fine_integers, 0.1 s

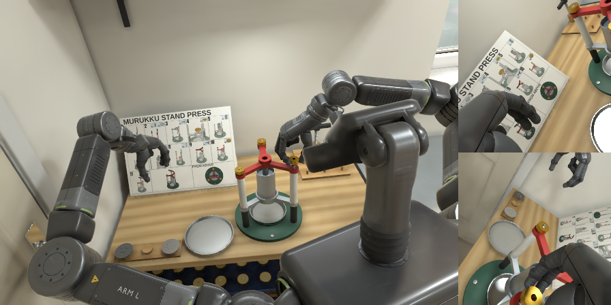R 431 -78 262, -3 1 -100, 45 89 -1, 20, tips 14 30 124, 23 64 125, 6 66 125, -10 43 55, -22 42 51. L 567 287 271, 0 0 -100, -65 76 0, 59, tips 15 -10 124, 24 -84 125, 7 -84 125, -10 -41 66, -21 -39 60. Base. Camera -173 287 794, 78 -23 -58, -36 -93 -11
43136,-7759,26174,-7291,-30291,3,2001,1390,3015,12435,2348,6445,12533,588,6585,12500,-1016,4325,5544,-2208,4225,5093,56721,28690,27118,10879,-29469,35,5948,1502,-964,12408,2389,-8397,12518,655,-8426,12543,-963,-4056,6599,-2147,-3899,5988,0,0,0

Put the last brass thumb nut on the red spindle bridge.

43133,-7787,25378,-7297,-30306,-7,453,1502,4520,12021,2245,5661,12327,640,5701,12191,-1029,4355,5524,-2170,4223,5092,56714,28687,27130,10882,-29476,46,5929,1506,-943,12407,2386,-8416,12519,652,-8446,12546,-965,-4059,6613,-2138,-3885,5998,-9,9,2
